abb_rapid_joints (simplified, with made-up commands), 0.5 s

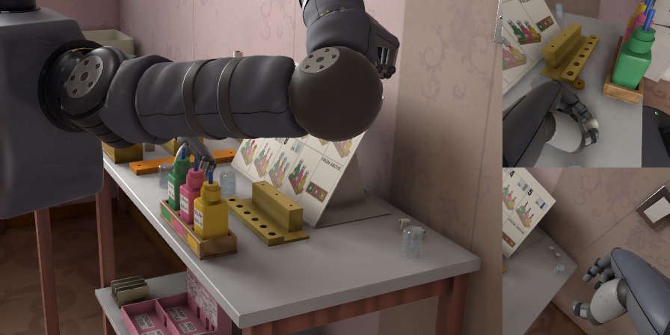R joints 140 79 -109 126 -94 85 -129, 437 -330 1144, 0 0 -100, 100 -9 0, 20, tips 15 22 125, 15 71 126, 6 44 74, -10 40 66, -22 39 60. L joints 73 42 -98 76 134 -66 -42, 466 144 835, -60 -15 -79, -32 94 7, 6, tips 16 -30 124, 16 -60 125, 6 -43 73, -10 -40 65, -21 -39 58. Torso joints 676. Base. Camera -430 -1013 1413, 65 68 -34, 73 -68 1
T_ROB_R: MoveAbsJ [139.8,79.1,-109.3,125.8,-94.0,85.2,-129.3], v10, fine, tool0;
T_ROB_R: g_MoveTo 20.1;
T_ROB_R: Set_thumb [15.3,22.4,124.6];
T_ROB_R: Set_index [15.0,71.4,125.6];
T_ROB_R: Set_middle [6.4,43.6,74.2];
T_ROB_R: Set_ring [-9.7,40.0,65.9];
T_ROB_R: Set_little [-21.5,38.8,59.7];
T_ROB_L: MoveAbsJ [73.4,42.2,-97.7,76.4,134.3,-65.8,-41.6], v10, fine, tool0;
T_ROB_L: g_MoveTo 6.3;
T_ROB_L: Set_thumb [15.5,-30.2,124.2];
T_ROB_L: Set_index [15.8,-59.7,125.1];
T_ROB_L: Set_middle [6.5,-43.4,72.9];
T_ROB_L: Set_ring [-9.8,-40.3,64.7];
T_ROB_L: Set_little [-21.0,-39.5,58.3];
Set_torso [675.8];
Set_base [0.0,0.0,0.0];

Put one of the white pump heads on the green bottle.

T_ROB_R: MoveAbsJ [139.8,79.2,-109.3,125.9,-94.0,85.3,-129.3], v10, fine, tool0;
T_ROB_R: Set_thumb [15.4,22.1,124.6];
T_ROB_R: Set_index [14.9,71.5,125.5];
T_ROB_R: Set_middle [6.3,43.6,73.8];
T_ROB_R: Set_ring [-9.8,40.0,65.3];
T_ROB_R: Set_little [-21.3,38.8,59.7];
T_ROB_L: MoveAbsJ [73.8,43.2,-97.4,78.2,133.6,-64.8,-41.2], v20, fine, tool0;
T_ROB_L: g_MoveTo 0.0;
T_ROB_L: Set_thumb [15.6,-33.6,123.1];
T_ROB_L: Set_index [15.8,-55.3,123.7];
T_ROB_L: Set_middle [6.5,-43.5,67.6];
T_ROB_L: Set_ring [-9.8,-41.2,60.5];
T_ROB_L: Set_little [-21.2,-40.0,54.8];
Set_base [-0.2,0.0,0.0];
